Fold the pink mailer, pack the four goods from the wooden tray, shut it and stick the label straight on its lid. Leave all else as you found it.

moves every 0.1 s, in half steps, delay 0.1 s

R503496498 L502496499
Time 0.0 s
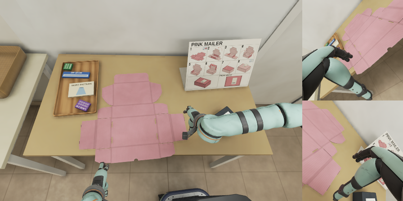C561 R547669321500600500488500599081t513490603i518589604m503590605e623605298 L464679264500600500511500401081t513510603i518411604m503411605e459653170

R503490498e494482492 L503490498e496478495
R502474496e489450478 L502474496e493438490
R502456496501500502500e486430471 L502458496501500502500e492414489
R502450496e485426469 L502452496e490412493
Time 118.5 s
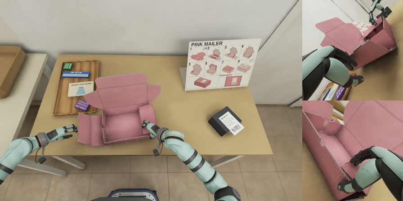C561 R504705321476597509444478580052t513508604i517571606m504574605e579681248 L412704318539587531432550447025t512479604i518442605m503442605e355662227

R503506500t500504500m500498500
R503506500t500513499i500492499m499495500
R503506500t501522496i500487498m499491499
Rt501519497
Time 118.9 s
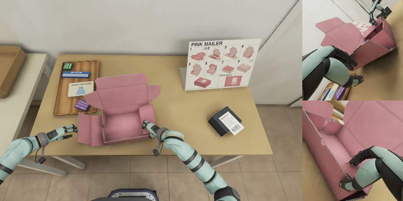C561 R504706321476597510444478580038t513518604i517563605m504573605e579681247 L412704318539587531432550447025t512479604i518442605m503442605e355662227

Rt500511498m499489499
Rt500504500i500499501
Rt499500500i500502501m499491500 L506496498t500503500i500497500m500497500
Rt499498500i500504501m500493500 L525492504500502500500t500508500i500492500m500492500
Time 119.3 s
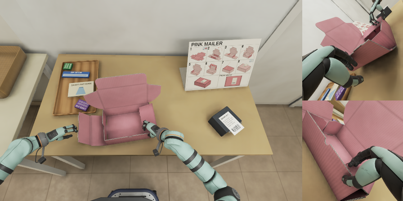C561 R503706321476597510444478580030t513522604i517558605m504571605e579681248 L412704318539587531432550447026t512480604i518441605m503441605e355662227

Rt499497500 L544486510500506500500i500493500
L551476513502510499500
L554472513503514498500t500502500i500499500m500499500
Rt500499501i500501500m499494500 L552474514504518495500t500506500i500494500m500495500e518508542
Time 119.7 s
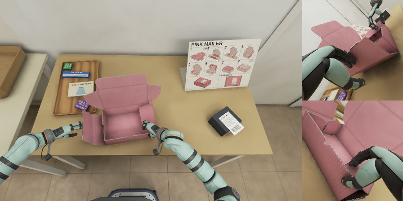C561 R504706321476597509444478580034t513518604i517561605m504570605e579681248 L422700321542586529429551452039t512487604i518435605m503434605e356662234

Rt500499501 L551478515504522492500t500502500i500497500m500498500
Ri500501500 L552484517505524489500t500507500i500491500m500493500
L553490519506524488500t500502500i500495500m500498500
Rm500497500 L554498520505522489500t500507500i500489499m500494500
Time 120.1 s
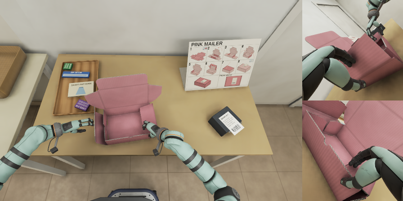C561 R504706321476597509444478580036t513517605i517562605m503568605e579681247 L434697325553581523426558467051t512492604i518429605m503429605e364668243

Ri500501500 L554504520504520492500t501502500i500494499m500498500
L554508517504518495500t501502500i500494500
L554512513502514499500t500497500i500502500m500503500
L547514510499510506500t500495500i500505501m500501500
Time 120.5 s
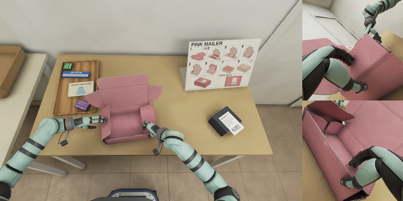C561 R504706321476597509444478580036t513517605i518563605m504568605e579681247 L446699329560578517425562479056t513494604i518423605m503427605e373672252

L537516508496508515500t501485499i500512500m501504499
L525520504493508525500t502475496i500518499m501508499
L512520503492506530500t500503500i500501500m500500501
Rt500500499 L504512502496502522500t499511501e497472527
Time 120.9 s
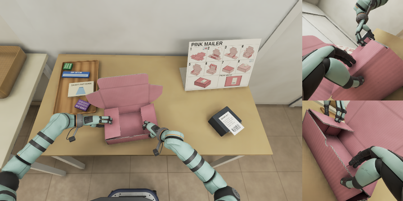C561 R504706321476597509444479580036t513517605i518563605m504566605e579681247 L451704330547588510415548481033t514479603i518434605m504433605e376668260

Lt499516501i500494500e497488512
Lt500507500m500498500
Rt500494500i500506500m500502500 Lt500501500
L503500498500500503500t500495500i500503500
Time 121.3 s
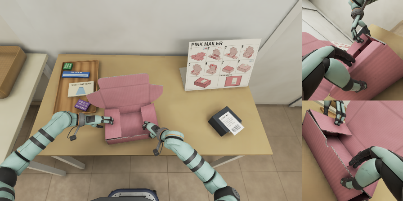C561 R504706321476597509444479580038t513515604i518564605m504566605e579681248 L451704330544589510413545481051t513493604i518429605m503429605e375667262

Rt500501500i500499500m500499500 L513510498496502515500i500503500m500502500
L520520500493504527500t500492500i500505500m500503500
L516522501492502533500i500504500m500504500
L509520499493500535500t500494500i500505500m500504500
